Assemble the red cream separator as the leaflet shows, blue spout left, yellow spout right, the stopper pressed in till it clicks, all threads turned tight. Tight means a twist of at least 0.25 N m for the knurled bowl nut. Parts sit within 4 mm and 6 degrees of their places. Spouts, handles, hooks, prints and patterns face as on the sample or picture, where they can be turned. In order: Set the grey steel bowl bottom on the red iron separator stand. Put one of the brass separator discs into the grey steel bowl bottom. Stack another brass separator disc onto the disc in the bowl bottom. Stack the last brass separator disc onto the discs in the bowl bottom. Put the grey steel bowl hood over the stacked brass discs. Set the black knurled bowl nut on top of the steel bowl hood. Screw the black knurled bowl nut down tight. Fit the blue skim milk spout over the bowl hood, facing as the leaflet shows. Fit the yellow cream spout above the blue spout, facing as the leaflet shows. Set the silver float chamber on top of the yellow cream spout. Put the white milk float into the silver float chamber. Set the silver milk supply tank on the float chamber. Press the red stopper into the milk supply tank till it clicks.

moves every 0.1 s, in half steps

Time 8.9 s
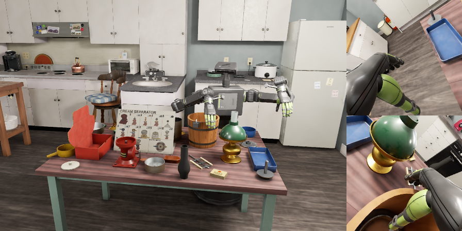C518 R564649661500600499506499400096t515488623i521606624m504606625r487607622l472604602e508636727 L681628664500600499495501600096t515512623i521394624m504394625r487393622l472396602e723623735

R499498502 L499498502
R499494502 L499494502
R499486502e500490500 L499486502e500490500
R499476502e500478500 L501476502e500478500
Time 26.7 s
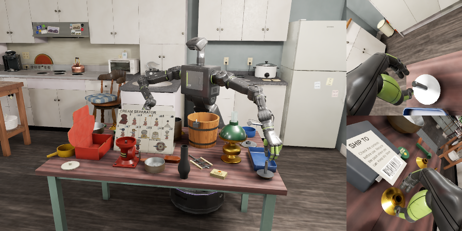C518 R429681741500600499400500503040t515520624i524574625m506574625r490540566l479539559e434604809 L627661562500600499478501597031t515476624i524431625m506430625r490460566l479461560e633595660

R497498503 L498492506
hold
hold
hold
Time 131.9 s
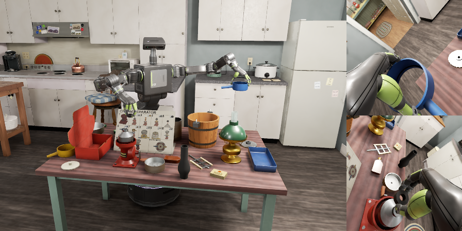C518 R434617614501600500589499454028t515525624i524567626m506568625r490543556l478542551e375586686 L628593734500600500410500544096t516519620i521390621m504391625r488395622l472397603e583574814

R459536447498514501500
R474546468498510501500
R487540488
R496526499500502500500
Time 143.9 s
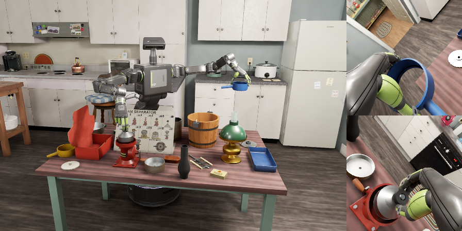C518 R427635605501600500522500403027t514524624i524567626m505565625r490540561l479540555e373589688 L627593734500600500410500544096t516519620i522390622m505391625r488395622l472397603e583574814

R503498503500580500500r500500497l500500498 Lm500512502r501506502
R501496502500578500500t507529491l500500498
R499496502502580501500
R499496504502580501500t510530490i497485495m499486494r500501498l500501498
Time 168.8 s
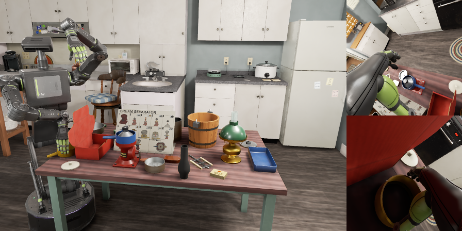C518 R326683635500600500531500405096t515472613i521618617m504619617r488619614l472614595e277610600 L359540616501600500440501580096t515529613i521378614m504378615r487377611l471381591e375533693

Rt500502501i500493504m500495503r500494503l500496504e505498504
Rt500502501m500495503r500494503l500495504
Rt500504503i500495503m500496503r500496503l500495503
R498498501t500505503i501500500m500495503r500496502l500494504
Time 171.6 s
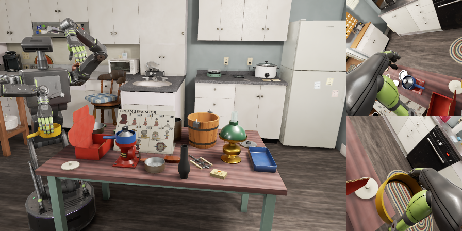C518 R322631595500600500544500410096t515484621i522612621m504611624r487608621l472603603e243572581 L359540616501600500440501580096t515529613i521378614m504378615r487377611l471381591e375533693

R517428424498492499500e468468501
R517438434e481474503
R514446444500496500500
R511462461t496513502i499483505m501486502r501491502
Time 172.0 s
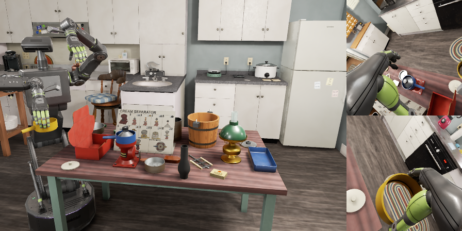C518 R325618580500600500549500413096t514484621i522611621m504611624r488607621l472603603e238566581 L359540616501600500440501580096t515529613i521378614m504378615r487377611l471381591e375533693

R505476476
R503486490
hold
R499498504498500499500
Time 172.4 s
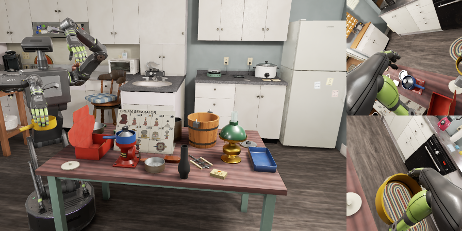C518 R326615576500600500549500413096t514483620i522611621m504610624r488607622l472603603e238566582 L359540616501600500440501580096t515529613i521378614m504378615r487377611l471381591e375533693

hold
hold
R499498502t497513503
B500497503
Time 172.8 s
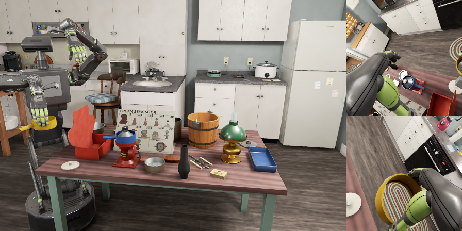C518 R326615576500600499549499413096t514483620i522610621m504610624r488606622l472603603e238566582 L359540616501600500440501580096t515529613i521378614m504378615r487377611l471381591e375533693

B501492508
B501485514
Rt498514503i498485504 B502479519
B502473525
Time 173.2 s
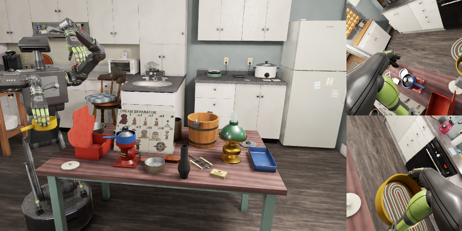C518 R327615575500600499553499415096t515482620i522610621m504609624r488606622l472603603e238566576 L358540615501600500436501577096t515529613i521378614m504378615r487377611l471381591e371533693

B503468530
B503463535
B504459540
B505455544
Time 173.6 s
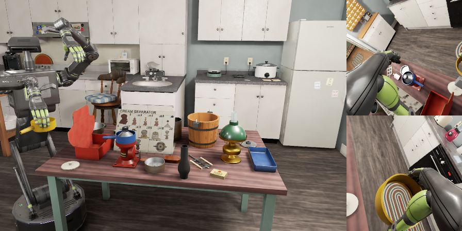C518 R328615570500600499562499422096t515482620i521610621m504609624r488606622l472603603e240566563 L354540614501600500428501569096t515529613i521378614m504378615r487377611l471381591e360533693

B505450547
B506446551
B506443554
B507441556
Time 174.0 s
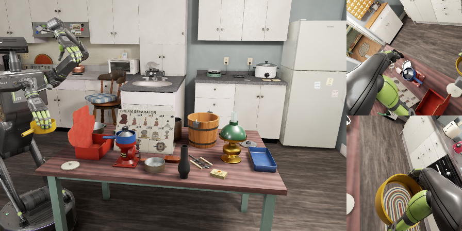C518 R331615564500600500574499432096t515482620i521610621m504609624r488606622l472603603e245566543 L350540611501600500418501557096t515529613i521378614m504378615r487377611l471381591e343533690

B507439558
B508437561
B507436561
B508435562
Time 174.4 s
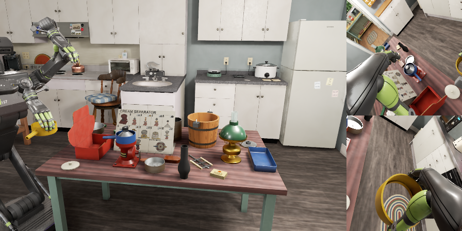C518 R335615557500600500585499447096t515482620i521610621m504609624r488606622l472603603e255566521 L345540607501600500409501541096t515529613i521378614m504378615r487377611l471381591e325533683

B508435561
B508436561
B507437560
B507440558
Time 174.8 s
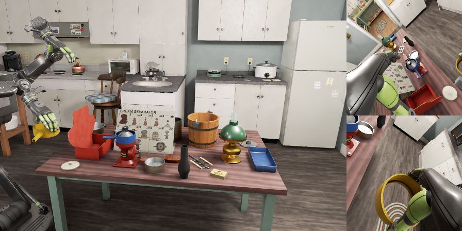C518 R341615550500600500593500464096t515482620i521610621m504609624r488606622l472603603e268566501 L342540601501600500403501524096t515529613i521378614m504378615r487377611l471381591e307533673

B507442556
B506444553
B505447550
B505452546
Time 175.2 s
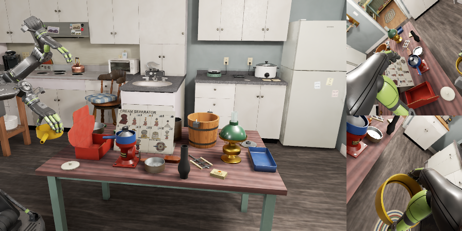C518 R346615547500600500597500477096t515482620i521610621m504609624r488606622l472603603e283566486 L340540597501600500400501510096t515529613i521378614m504378615r487377611l471381591e293533662

B505455543
Rt498515503m500487502r502492502 B504460538
B503465533
B502471528
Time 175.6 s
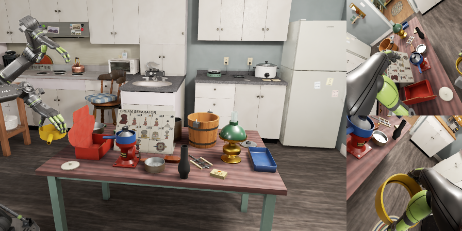C518 R351615544500600500599500489096t516482620i521610621m504609624r488606622l472603603e296566476 L339540593501600501400501498096t515529613i521378614m504378615r487377611l471381591e285533652

B502476523
B502481518
B501487512
B500494506
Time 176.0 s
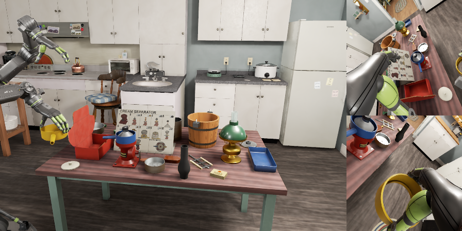C518 R354615543501600500600500495096t516482620i521610621m504609625r488606622l472603603e302566472 L338540592501600501400501492096t515529613i521378614m504378615r487377611l471381591e281533648

B501497504
B502494508
B505486517
B508478527
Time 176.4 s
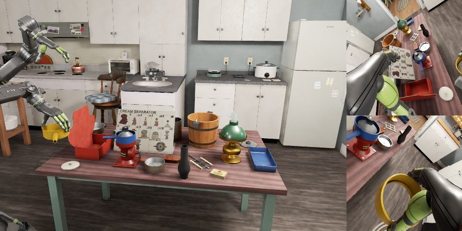C518 R355614546501600499600499499096t516482620i521610621m504609625r488606622l472603603e306566471 L338540594501600500401501488096t515529613i521378614m504378615r487377611l471381591e280533646

Rt495515503 B511471536
B513465544
L499498496500500500500 B516460551
B519454559
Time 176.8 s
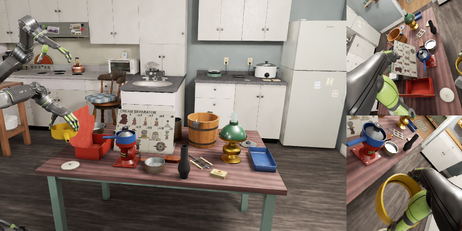C518 R365615549501600500599499513096t516482620i521610621m504609625r488606622l472603603e324566469 L341540594501600501403501474096t515529613i521378614m504378615r487377611l471381591e276533639

B521450565
B522446569
B524443574
B525440577
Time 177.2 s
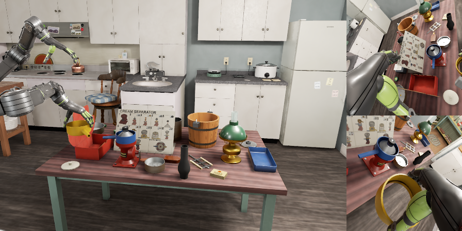C518 R379615562500600499594500534096t516482620i521610621m504609625r488606622l472603603e354566470 L346542602500600499411500454096t515529613i521378614m504378615r487377611l471381591e272533627

B526438579
B526438579
L498498491 B526438579
B526441577
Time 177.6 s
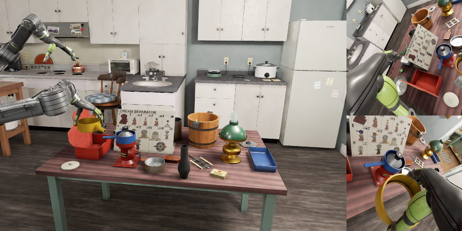C518 R389614569501600501583499555096t516482620i521610621m504609625r488606622l472603603e387565477 L347539599501600501425501434096t515529613i521378614m504378615r487377611l471381591e270531611

B526442576
B525445573
B522449566
B520452561
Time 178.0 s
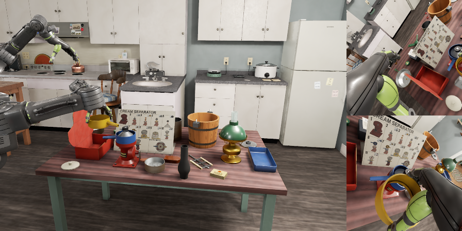C518 R396615585500600500570500572096t516482620i521610621m504609625r488606622l472603603e415565494 L350540606500600501440501420096t515529613i521378614m504378615r487377611l471381591e271532598

B517457555
B514463548
B511468541
B508475532
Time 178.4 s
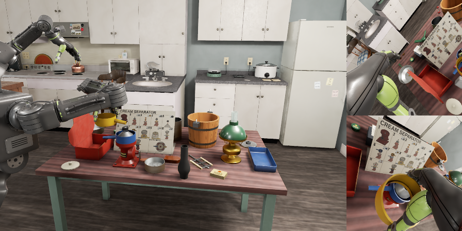C518 R402616595500600500559500581096t516482620i521610621m504609625r488606622l472603603e432565509 L353541609499600501452500412096t515529613i521378614m504378615r487377611l471381591e271532590

B506483523
B503491513
hold
hold
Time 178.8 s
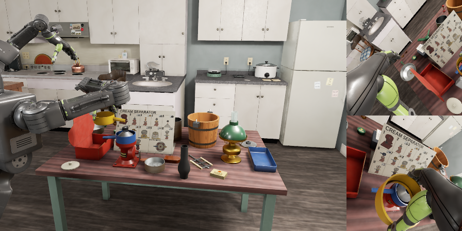C518 R400614596501600501556499583096t516482620i521610621m504609625r488606622l472603603e436564513 L350540608500600501455501411096t515529613i521378614m504378615r487377611l471381591e270532587

hold
hold
hold
hold
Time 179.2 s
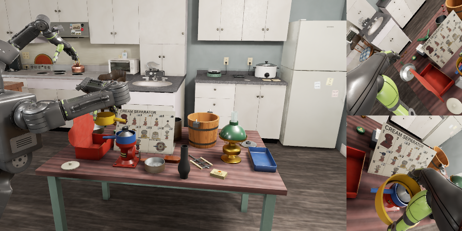C518 R400615596500600500556499583096t516482620i521610621m504609625r488606622l472603603e436564513 L351540609500600501455501411096t515529613i521378614m504378615r487377611l471381591e271532587

hold
hold
hold
hold
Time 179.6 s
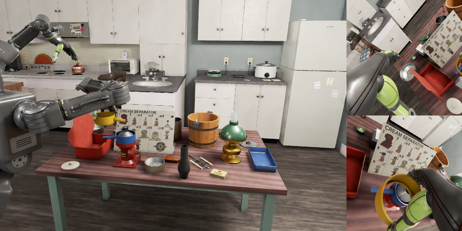C518 R400614596500600501556499583096t516482620i521610621m504609625r488606622l472603603e436564513 L350540609500600501455501411096t515529613i521378614m504378615r487377611l471381591e271532587

R510498501 L497504497500500500500
R523496507500498500500
R542492514t495515503i500484505m502487502r501493502 L497502495
R560490523500496500500
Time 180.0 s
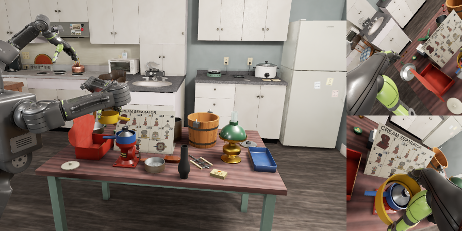C518 R408613599500600500555499583096t515482620i522610621m505609625r488606622l472603603e437565511 L350540609500600501455501411096t515529613i521378614m504378615r487377611l471381591e271532587

R579498529500494500500
R587512529502494501500
R573532521502496501500
R551546512501496498500e493528525
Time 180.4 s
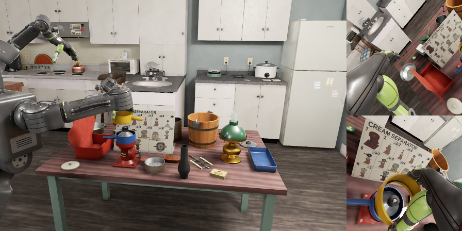C518 R425617605500600500552500585096t515482620i523610621m505609625r488606622l472603603e439569508 L350540609500600501455501411096t515529613i521378614m504378615r487377611l471381591e271532587

R524544505
R504530499
R495516496
hold
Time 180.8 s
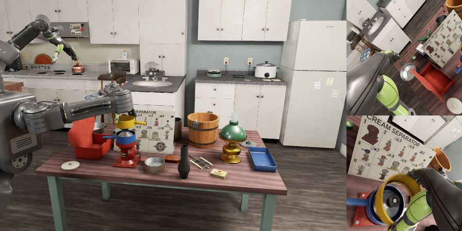C518 R427623606501600501551499586096t515482620i523610621m505609625r488606622l472603603e440572507 L350540609500600501455501411096t515529613i521378614m504378615r487377611l471381591e271532587

Rt498515503i498483504m500487501
R495500496
hold
R495500496500498500500
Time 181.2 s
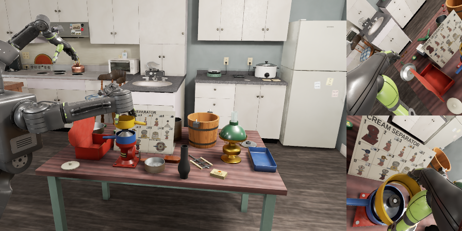C518 R427623606501600501551499586096t515482620i522609621m505609625r488606622l472603603e440572507 L350540609500600501455501411096t515529613i521378614m504378615r487377611l471381591e271532587

R497504497500500500500
R497514497499504502500
R499522498499508502500
R499528498499508502500
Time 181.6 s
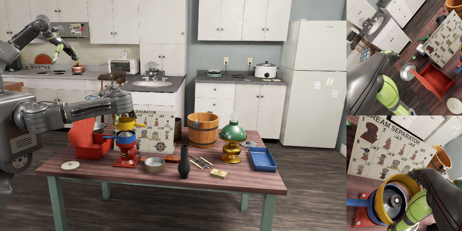C518 R427626606500600501554500584096t516482620i522610621m505609624r488606622l472603603e440573508 L350540609500600501455501411096t515529613i521378614m504378615r487377611l471381591e271532587

R497532497499506502500
R497534497500504500500
R497534497
R495530496
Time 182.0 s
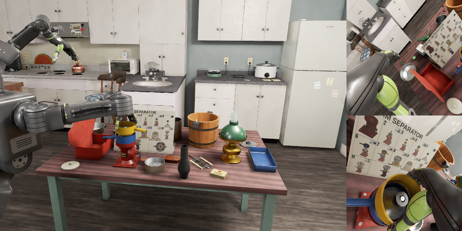C518 R427633607499600501556500583096t516482620i522610621m505609624r488606622l472603603e440576509 L350540609500600501455501411096t515529613i521378614m504378615r487377611l471381591e271532587

R495522496
R497518495
R497514495
hold
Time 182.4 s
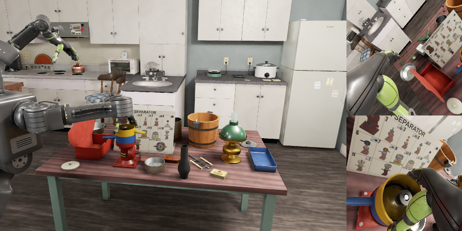C518 R427637607499600501556500583096t516482620i522610621m505609624r488606622l472603603e440578509 L350540609500600501455501411096t515529613i521378614m504378615r487377611l471381591e271532587

hold
Rt498511503i499488504m500491502r501494501
Rt499504501i500496502m500497501r500498500
R497500497t500499499i500501499m500501499r500501499l500501499
Rt500497498i500502498m500503498r500503499l500503498
Rt500495498i500504497m500505497r500505497l500506496
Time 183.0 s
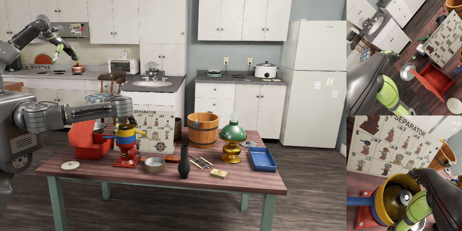C518 R427637607499600501556500583096t516479618i522612620m504612623r488608621l472605601e440578509 L350540609500600501455501411096t515529613i521378614m504378615r487377611l471381591e271532587

R497496497t500490493i499512491m500513490r500512492l500511492
R497488495500502500500t500492495i499509494m500510492r500509494l500510493
R497478495t499499498i499503499m500504496r500508495l500507494
R504462493500502500500t499500499i500500501m500500499r500505497l500504496e486484527
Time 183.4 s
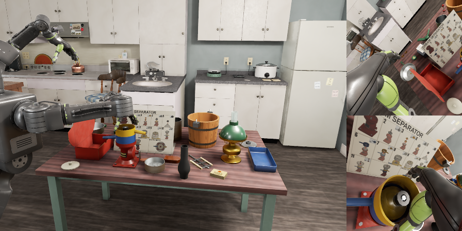C518 R427633606499600501557500582096t515473614i521621614m504621616r488619614l472615594e440577509 L350540609500600501455501411096t515529613i521378614m504378615r487377611l471381591e271532587

R517450490500502500500i500499501m500500501e491482518
R543452479500504500500e499494504
R569468468498506499500e502498492
R582504461498506499500
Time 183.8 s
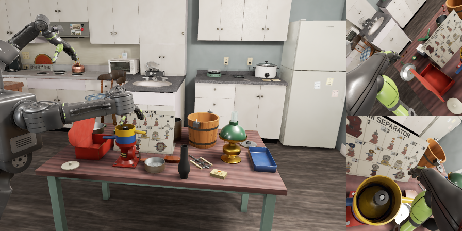C518 R439625602499600500560500580096t515474614i521621615m504622616r488622612l472616593e442573503 L350541609500600501455501411096t515529613i521378614m504378615r487377611l471381591e271532587

R580532460500506500500
R573554462501506498500
R561570467501504498500
R552578471500504500500
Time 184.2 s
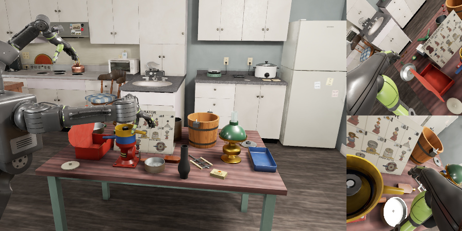C518 R453635596500600501562500578096t515474614i521621615m504622616r488622612l472616593e445578494 L350540608500600501455501411096t515529613i521378614m504378615r487377611l471381591e271532587

R550582470501506498500e495534526
R546584471501506498500
R544584471
R539588472500504500500
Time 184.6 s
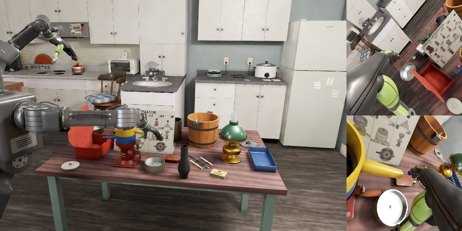C518 R466656590500600501565500576096t515474614i521621615m504622616r488622612l472616593e445585491 L350540609500600501455501411096t515529613i521378614m504378615r487377611l471381591e271532587

R534586476500504500500
R519578483
R507566490
R500546494
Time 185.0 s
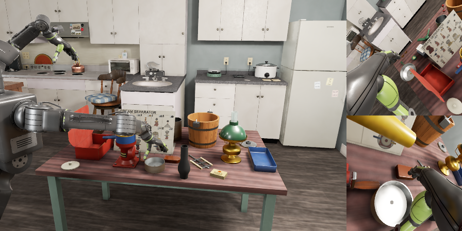C518 R471672587500600500566500575096t515474614i521621615m504622616r488622612l472616593e444592493 L350540609500600501455501411096t515529613i521378614m504378615r487377611l471381591e271532587

R495528495
R493514496
hold
hold
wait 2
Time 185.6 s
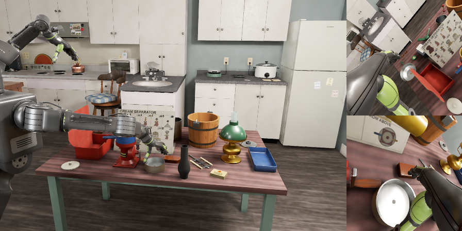C518 R471674587500600501566500575096t515474614i521621615m504622616r488622612l472616593e444594494 L350540609500600501455501411096t515529613i521378614m504378615r487377611l471381591e271532587

hold
R493500496
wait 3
R493510494
R491520493
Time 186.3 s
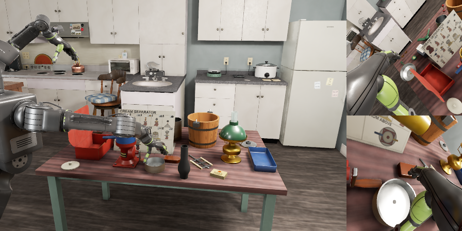C518 R471676587500600501566500575096t515474614i521621615m504622616r488622612l472616593e444595494 L350540609500600501455501411096t515529613i521378614m504378615r487377611l471381591e271532587

R492530492498502499500
R494538492t500502502i500495504m500494504r500495504l500495504e478526554
R493534494t500505503
R493522496i500495504m500494504r500494504l499495504
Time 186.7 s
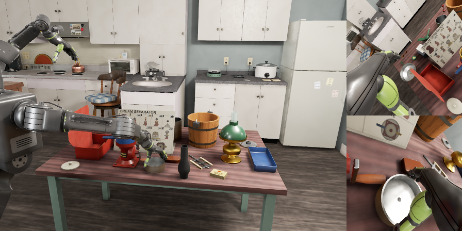C518 R471682587500600500567500574096t515475616i521617618m504617619r488618615l473610598e443597497 L350540609500600501455501411096t515529613i521378614m504378615r487377611l471381591e271532587

R491512493i500494504m500494504r500494504l499491506
Ri500493504m500494503r500494503
Rt500502501i500497501m500494503r500494503l500495503
Rt500503502i500499500m500494503r500494503l500496502
